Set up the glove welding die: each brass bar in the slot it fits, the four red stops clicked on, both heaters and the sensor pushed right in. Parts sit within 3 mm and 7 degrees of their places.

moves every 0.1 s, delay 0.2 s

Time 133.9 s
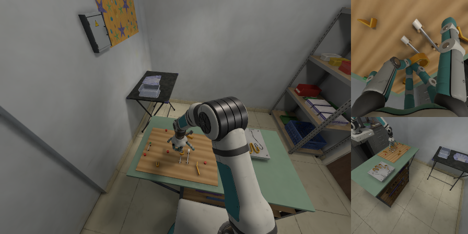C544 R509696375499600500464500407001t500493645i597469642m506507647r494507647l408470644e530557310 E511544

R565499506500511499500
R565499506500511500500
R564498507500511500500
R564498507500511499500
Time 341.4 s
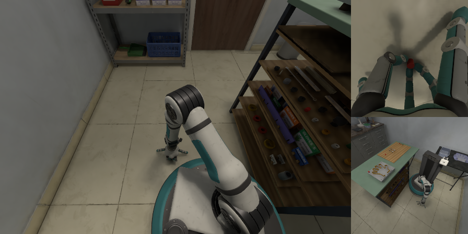C554 R494735330500600491495491401020t500482646i609465633m511515646r489515647l387463629e507574317 E512554

Rt500503500m499498500r503496500
Rt500499500m500500499r503495500
Rt500507496i503499497m496494496r504495496l502501501
R500499499t500515491i500500499m492488492r507490492l506502505
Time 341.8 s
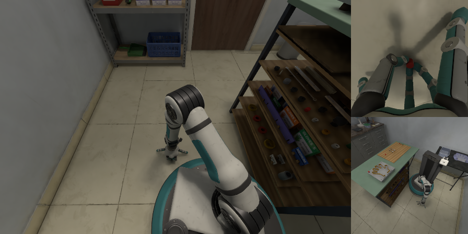C554 R494735330500600491495491401015t500484647i609465633m509513647r491512648l387463629e507573317 E512554

R500495500t500521487i497501502m489485490r510487489l506502505
R500490500t500514492i495501504m492490494r506491494l506502505
R500480500i496501503m493490494r506492494l506502505
R500470500500499500500i498501502l506502505
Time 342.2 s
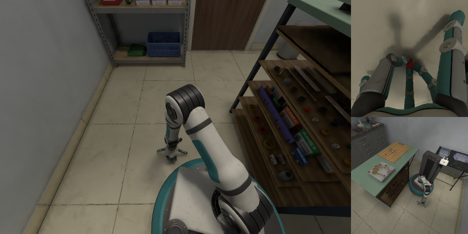C554 R494734330500600491495491401011t500486646i604466637m508512646r493510646l393465633e507573317 E512554

R500466501501497500500m494489493l506502504
R498465503501494500500t500514492m493488492r507491493l506502504
R496465506502489500500t500513493i499500500m494489493r506491494l507502504
R494465508503484500500t500515491m493487492r507490493l507502504
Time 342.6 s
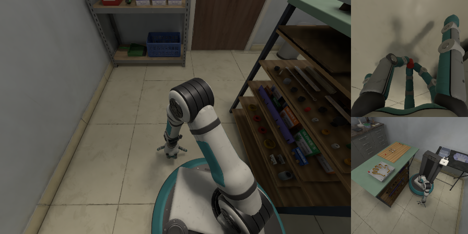C554 R494721330500600492498492400012t500486646i600468640m508513646r493510646l400467639e510563312 E512554

R493465509503481500500i498500501l507502504
R494465509503481500500i495501503l507502503
R495465508503484501500t500518489i495502503m491485490r508489491
R495465506502486501500t500516491m492487492r507490493
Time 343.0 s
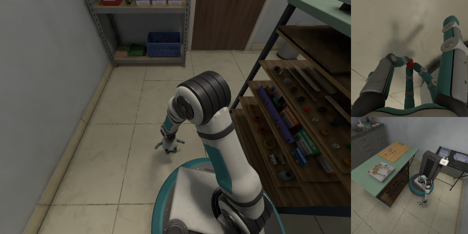C554 R491706334501600496523496403011t500486646i599468640m508512646r493510646l407470643e515552303 E512554

R496466505501489500500t500517490m492486491r508489492
R498468504501493500500t500514491i497501501m493488492r506491494l500500501
R499477502t500513492m494488493r506492495
R499487500500499500500i497501501
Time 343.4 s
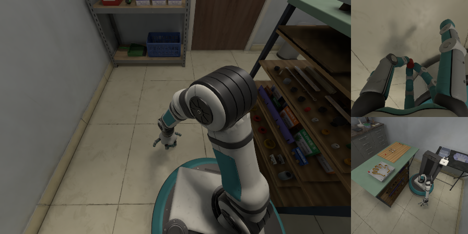C554 R489691337500600500542500409011t500486646i594470643m508512646r493510646l411471645e521543294 E512554

R500494500500499500500i497501501
hold
hold
hold
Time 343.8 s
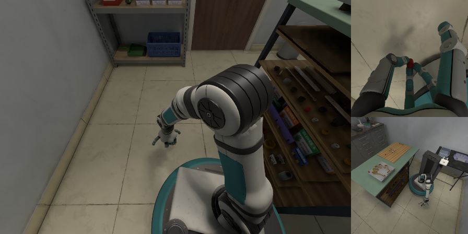C554 R489686337500600500544500410012t500486646i590471645m509512646r493510646l411471646e524540290 E512554

R500498500
R500496500e499497501
R500493500e499493501
R500489500e499490501
R500486499e500487500
R500483500e500484500
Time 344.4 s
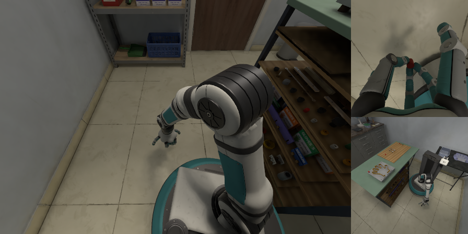C554 R489686337500600500544500410012t500486646i589471645m509512646r493510646l411471646e524540290 E512554

R500480500e500481500
R500476500e501479499
R500474499e502478497
R501477499e501480499
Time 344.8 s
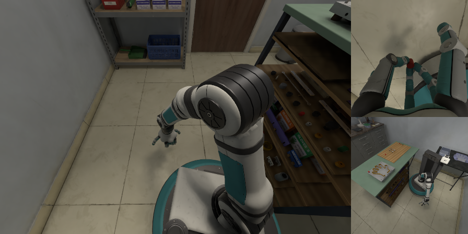C554 R489685337500600500544500410012t500486646i589471645m509512647r493510646l411471646e524540290 E512554

R501479500e500480500
R500480500e499481501
R500480500e499481501
R500479500e500480501
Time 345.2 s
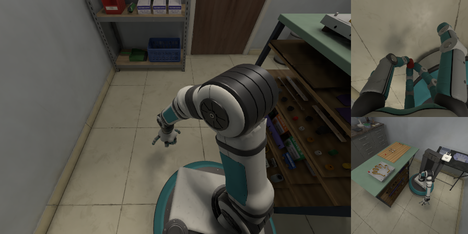C554 R489684337500600500544500410012t500486646i589471645m509512647r493510646l411471646e525539289 E512554

R500478500e500480500
R500480499e499481501
R500480499e499480501
R501478500e500479500
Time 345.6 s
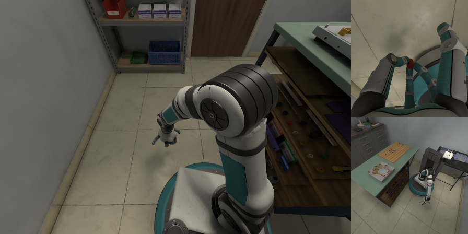C554 R489684337500600500544500410012t500486646i589471645m509512647r493510646l411471646e525539289 E512554

R501478500e500480500
R500480499e499481501
R500481499e499481501
R500480500e499481501
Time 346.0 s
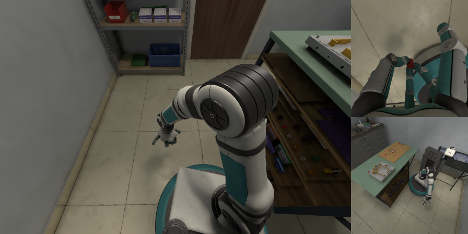C554 R489684337500600500544500410012t500486646i589471645m509512647r493510646l411471646e525539289 E512554

R501478500e500480500
R501478500t501513493m494487492r505492495l500500499e500480500
R500480499e499481501
R500479499e500480500
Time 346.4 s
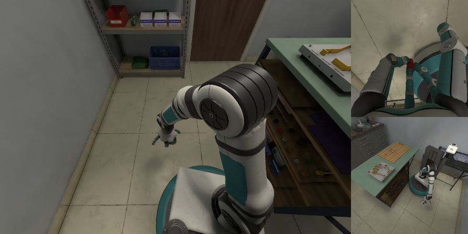C554 R489684337500600500544500410012t500486646i589471645m509512647r493510646l411471646e525539289 E512554

R500479500e500480500
R501480500e499481501
R501481500e499481502
R500479500e499480501
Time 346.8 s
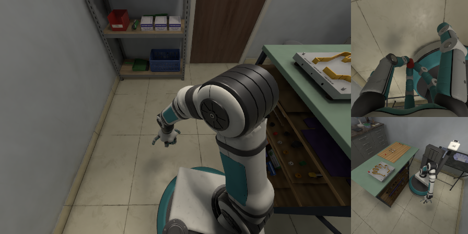C554 R489684337500600500544500410012t500486646i589471645m509512646r493510646l411471645e525539289 E512554

R500478499e500479500
R500478499t501513492r504492495e500479500
R500479500t501513492e500480500
R501479500t501513492e500481500
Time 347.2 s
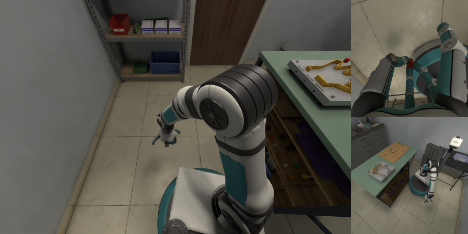C554 R489684337500600500544500410012t500486646i589471645m509512646r493510646l411471645e525539289 E512554

R501480499t501513492e500481500
R500480499t501513492e499481501
R500479500t501513492e499480501
R501478500t501513493r504493496e500479500
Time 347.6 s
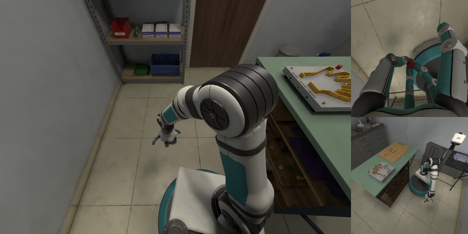C554 R489684337500600500544500410011t500486646i589471645m509512646r493510646l411471645e525539289 E512554

R501479499t502513493e500480500
R500479499t502513493e499481500
R500480500t502514492m493488492e499481501
R500482500t502514492e498482502
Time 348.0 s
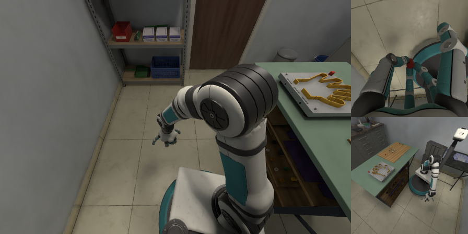C554 R489684337500600500544500410012t500485646i589471645m509512646r493510646l411471645e525539289 E512554

R501485499t502514492r503493496e497483504
R501488499t502514492e497486504
R501491500t502514492e499492502
R500495500t502514492e500497500
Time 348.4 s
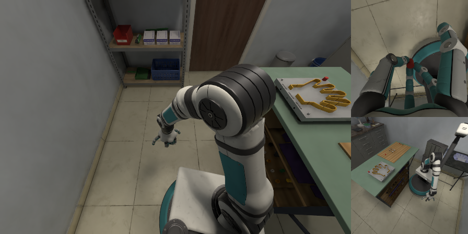C554 R489685337500600500544500410011t500486646i589471645m509512646r493510646l411471645e524540290 E512554

Rt502514492
Rt502514492
Rt502514492
Rt502514492
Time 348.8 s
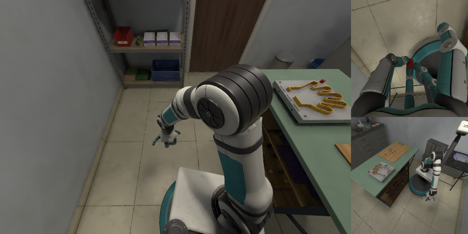C554 R489686337500600500544500410011t500486646i589471645m509512646r493510646l411471645e524540290 E512554

Rt502514492m493488492
R501498499t502514492
R501495499t502514492e500497500
R500492500t502514492r503493496e499493501
R500489500t502514492e499490501
R501486499t502514492e499487501
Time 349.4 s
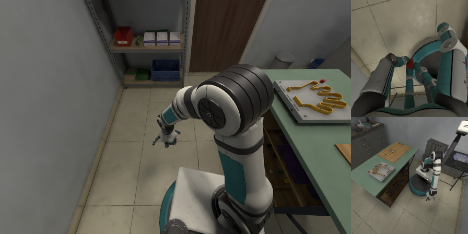C554 R489686337500600500544500410011t500486646i589471645m509512646r493510646l411471645e524540290 E512554

R501482499t502514492e500483500
R500479500t502514492e500481500
R500477500t502514492e501480499
R501474499t502514492e502478497
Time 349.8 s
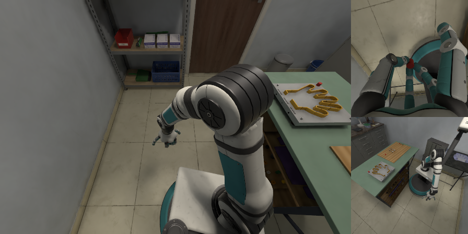C554 R489686337500600500544500410011t500486646i589471645m509512646r493510646l411471645e524540290 E512554

R501475499t502514492e501478498
R501477499t502514492r502494497e500479500
R500479499t502514492e499480501
R500480499t502514492e499480501
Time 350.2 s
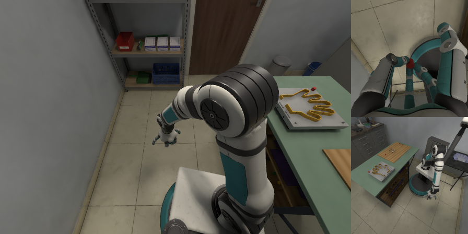C554 R489684337500600500544500410011t500486646i589471645m509512646r493510646l411471645e525539289 E512554

R501479500t502514491e499481501
R501478500t502514491m494487492e500480500
R501480499t502514492e499481501
R500479499t502514492e499480501
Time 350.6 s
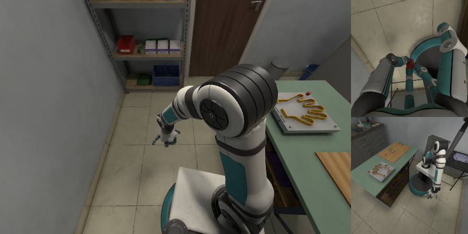C554 R489684337500600500544500410011t500486646i589471645m508512646r492510646l411471645e525539289 E512554

R500478499t502514492e500479500
R501478499t502514492e500480500
R501480499t502514492e499481501
R501479500t502514492e500480501
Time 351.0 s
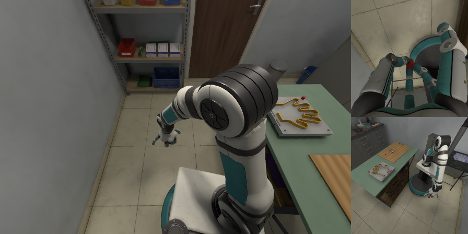C554 R489684337500600500544500410011t500486646i589471645m508512646r492510646l411471645e525539289 E512554

R500479500t502514492e499480501
R500479499t502514492e499480501
R501478499t502514492e500480500
R501478499t502514492e500480500
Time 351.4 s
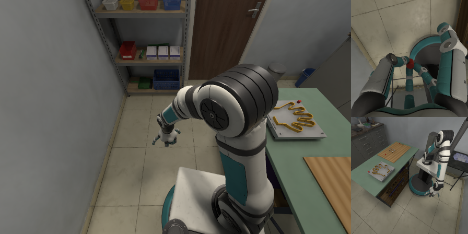C554 R489684337500600500544500410011t500486646i589471645m508512646r492510646l411471645e525539289 E512554

R501480499t502514492e499481501
R501481499t502514492e499481501
R501479499t502514492e500481500
R500479500t502514492e500481500
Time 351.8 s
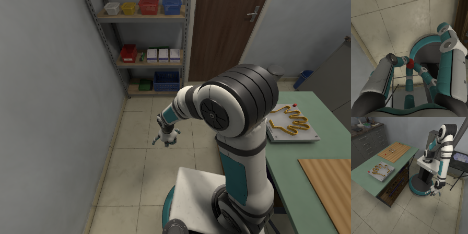C554 R489684337500600500544500410011t500486646i589471645m508512646r492510646l411471645e525539289 E512554

R500480500t502514492e499481501
R501479499t502514492e499480501
R501478499t502514492e499479501
R501478499t502514492m494486492e500479500
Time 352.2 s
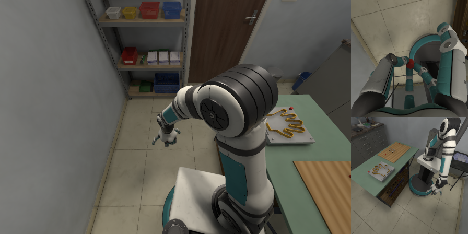C554 R489684337500600500544500410011t500486646i589471645m508512646r492510646l411471645e525539289 E512554

R501479499t502514492e500480500
R501480499t502514492e499481501
R500479499t502514492e499480501
R500478499t502514492e499480500
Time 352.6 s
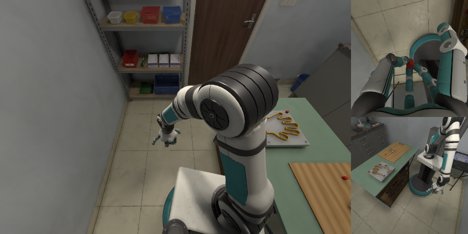C554 R489684337500600500544500410011t500486646i589471645m509512646r492510646l411471645e525539289 E512554

R501479499t502514492e499480501
R501478499t502514492e500480501
R501479500t502514492e499480501
R501480500t502514492e499481502
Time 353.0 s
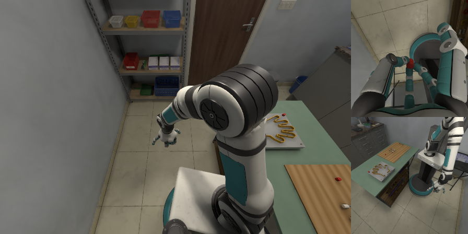C554 R489684337500600500544500410011t500486646i589471645m509512646r492510646l411471645e525539289 E512554

R501483499t502514492e498482503
R501486499t502514492e497485504
R501490499t502514492e498489502
R500493499t502514492e499494501
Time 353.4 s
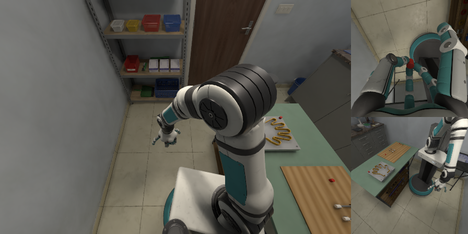C554 R489685337500600500544500410011t500486646i589471645m509512646r492510646l411471645e525539290 E512554

Rt502514492
R501497499t502514492r503495497
Rt502514492m493486491
Rt502514492
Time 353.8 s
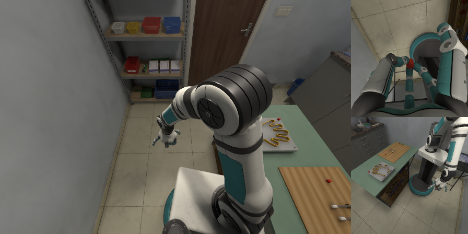C554 R489686337500600500544500410011t500486646i589471645m509512646r492510646l411471645e524540290 E512554

Rt502514492r502494497
Rt502514492
Rt502514492 B500500497
Rt502514492 B500500491
Rt502514492 B500500483
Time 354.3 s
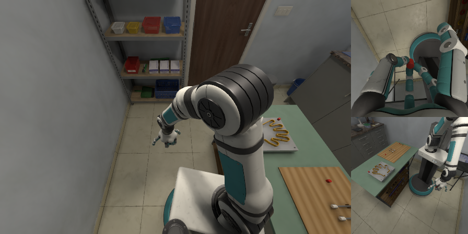C554 R489686337500600500544500410011t500486646i589471645m509512646r493510646l411471645e524540290 E512554

Rt502514492 B500500475
Rt502514492 B500500468
Rt502514492 B500500462
Rt502514492 B500501455
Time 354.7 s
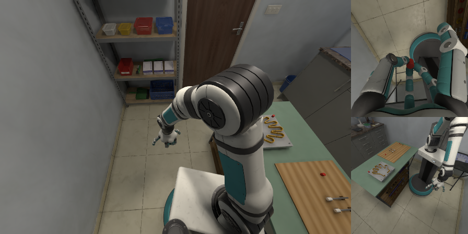C554 R489686337500600500544500410011t500486646i589471645m509512646r493510646l411471645e524540290 E512554

Rt502514492 B500501448
Rt502514492 B500500443
Rt502514492r502495497 B500500438
Rt502514492 B499500433
